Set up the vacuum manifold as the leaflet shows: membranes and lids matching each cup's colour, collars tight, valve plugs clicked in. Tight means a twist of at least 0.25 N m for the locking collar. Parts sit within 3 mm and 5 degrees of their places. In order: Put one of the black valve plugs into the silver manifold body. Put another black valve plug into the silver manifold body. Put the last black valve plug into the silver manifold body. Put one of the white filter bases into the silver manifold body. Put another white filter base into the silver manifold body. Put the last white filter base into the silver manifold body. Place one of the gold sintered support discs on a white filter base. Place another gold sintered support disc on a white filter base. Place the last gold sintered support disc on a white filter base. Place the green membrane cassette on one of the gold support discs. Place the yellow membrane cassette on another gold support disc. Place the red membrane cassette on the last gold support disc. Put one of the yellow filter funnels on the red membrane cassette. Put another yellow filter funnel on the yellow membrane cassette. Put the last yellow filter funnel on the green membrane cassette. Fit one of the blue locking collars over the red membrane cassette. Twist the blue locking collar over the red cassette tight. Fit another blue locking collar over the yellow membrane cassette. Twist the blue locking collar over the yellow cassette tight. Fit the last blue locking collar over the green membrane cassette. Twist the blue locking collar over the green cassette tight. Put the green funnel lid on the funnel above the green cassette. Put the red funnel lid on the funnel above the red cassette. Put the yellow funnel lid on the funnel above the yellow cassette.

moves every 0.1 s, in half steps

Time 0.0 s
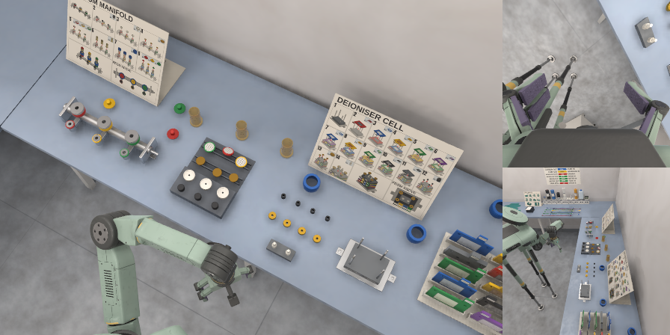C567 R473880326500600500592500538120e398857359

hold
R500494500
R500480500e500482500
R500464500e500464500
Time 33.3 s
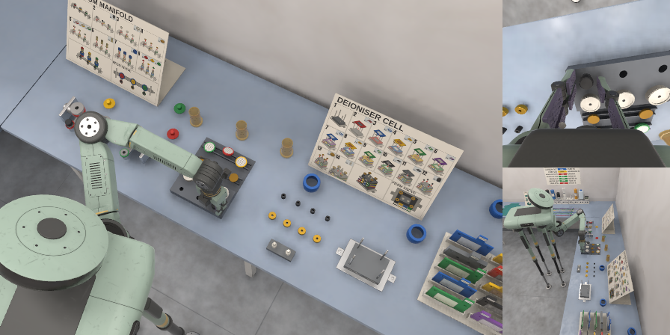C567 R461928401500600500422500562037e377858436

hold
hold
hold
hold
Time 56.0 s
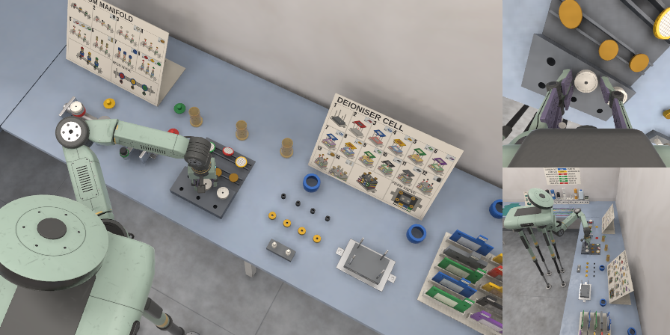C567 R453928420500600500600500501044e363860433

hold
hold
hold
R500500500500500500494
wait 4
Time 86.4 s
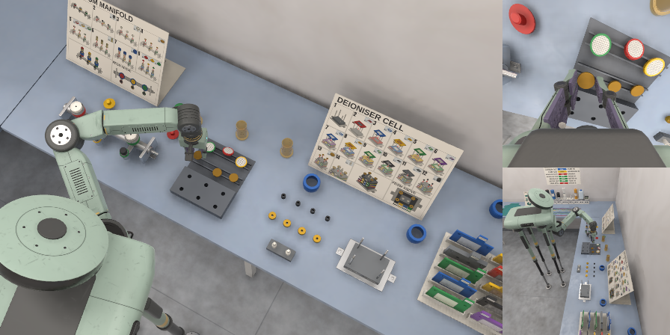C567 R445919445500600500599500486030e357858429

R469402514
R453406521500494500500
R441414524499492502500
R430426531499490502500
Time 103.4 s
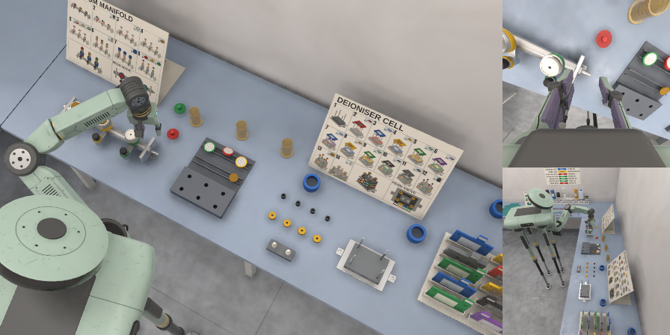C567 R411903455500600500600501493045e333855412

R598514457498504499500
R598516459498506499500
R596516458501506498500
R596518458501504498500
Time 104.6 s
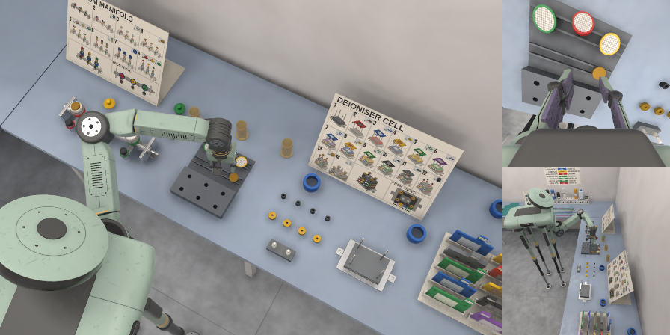C567 R470920430499600500598501483045e380859436

R536540484501502498500
R519532490
R508522497
R502512501
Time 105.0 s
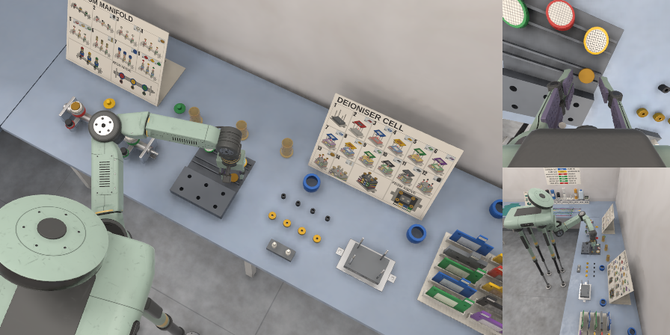C567 R475927428500600500598500482045e386862438

hold
R500500500
hold
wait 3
R500504500
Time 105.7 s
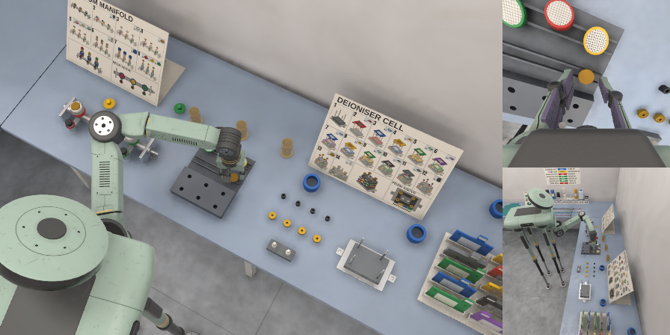C567 R476928428500600500598500482045e386862438

R499510502
R499518502
R500520500
R501516498
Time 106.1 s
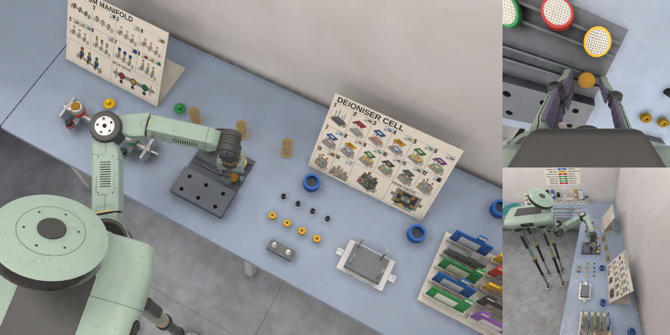C567 R475931428500600500598500482045e386864438

R500510500
hold
hold
R500500500500500500483
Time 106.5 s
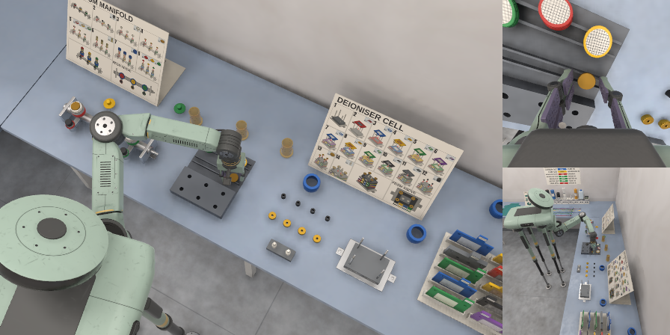C567 R475932428500600500598500482045e386864438

hold
hold
hold
hold
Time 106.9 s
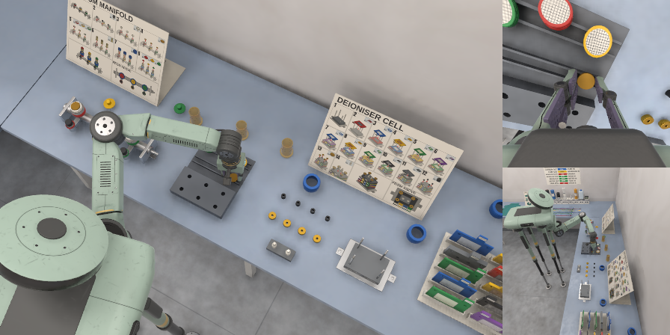C567 R475932428500600500598500482030e386864438

hold
hold
R500500500500500500496
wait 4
R500488500
R500470500
R497444501
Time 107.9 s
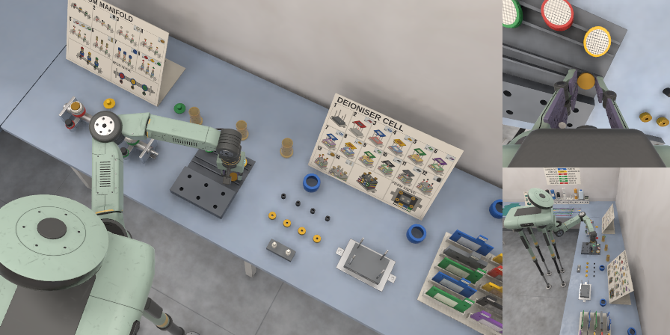C567 R475929428500600500598500482030e386863438

R492422503
R482404508
R472400511
R459404516
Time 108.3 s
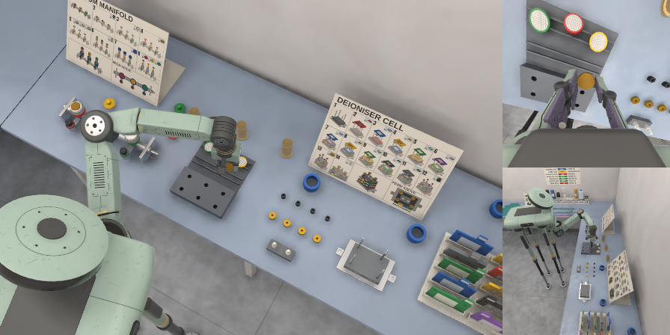C567 R472910429501600500598500482030e381855435

R445410521
R430422526
R419436533
R408454537499502502500
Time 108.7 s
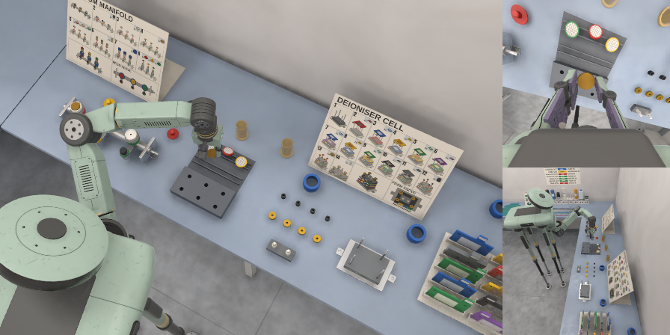C567 R458893435501600500598499482030e369850430

R401468539
R397482539
R399494540e420516469
R399506540e425520467
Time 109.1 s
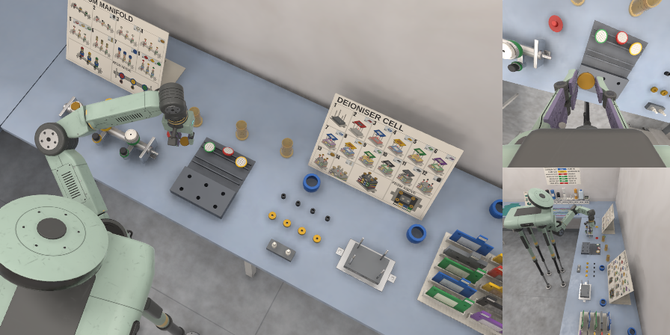C567 R436888443501600500598499481030e351852424

R399514540e427528467
R399522540e427516457
R401528539e432502448
R404534538499502502500e439514453
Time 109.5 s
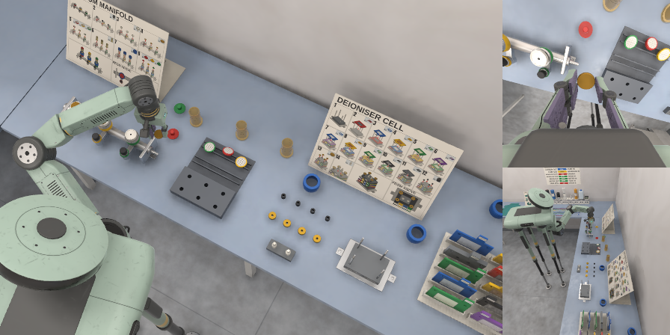C567 R415893451500600500598500481030e335856415

R406538537e445512453
R411544536e450504451
R419546531e456512457
R439546524e468522472
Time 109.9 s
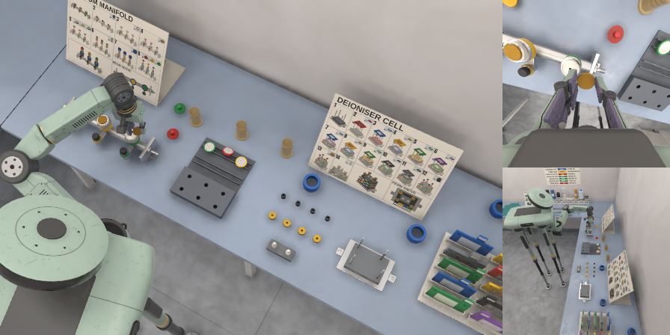C567 R396902458500600499598500480030e325859406

R457542518e475526482
R475530510
R488520504
R497510501
